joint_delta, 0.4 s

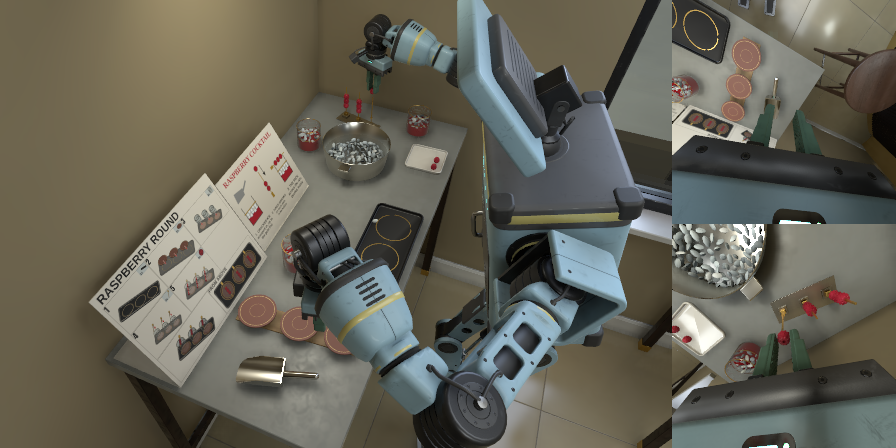R joints 67 72 -37 60 -107 100 -72, 412 -685 1027, 1 2 -100, 80 -60 -1, 18. L joints 123 62 -89 107 105 -105 48, 415 332 1183, 0 0 -100, -1 100 0, 27. Torso joints 497. Base. Camera 324 819 1970, 9 -67 -74, -99 -15 1

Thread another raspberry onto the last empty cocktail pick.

R465506499508517470505498
